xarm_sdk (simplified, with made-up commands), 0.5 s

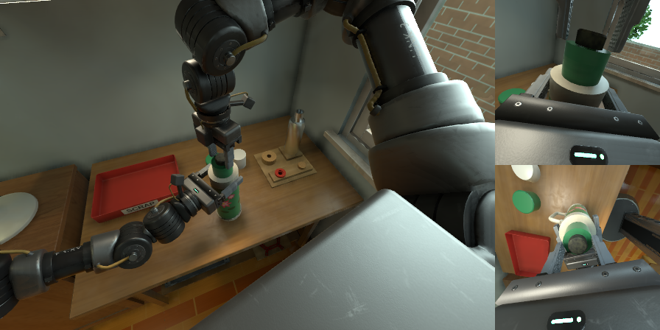R 445 -170 281, 0 0 -100, -97 -25 0, 52. L 449 -184 208, 26 -97 2, -97 -26 0, 83. Base. Camera 114 -41 659, 55 -35 -76, -54 -84 0
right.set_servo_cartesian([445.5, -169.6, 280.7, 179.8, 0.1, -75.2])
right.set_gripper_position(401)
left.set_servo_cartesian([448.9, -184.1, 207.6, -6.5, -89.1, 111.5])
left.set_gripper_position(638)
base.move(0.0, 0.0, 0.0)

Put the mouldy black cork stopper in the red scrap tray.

right.set_servo_cartesian([446.6, -171.2, 279.5, 179.7, 0.2, -75.2])
right.set_gripper_position(3)
left.set_servo_cartesian([448.7, -183.6, 198.4, -24.7, -89.7, 129.7])
left.set_gripper_position(561)
base.move(0.1, 0.0, 0.0)
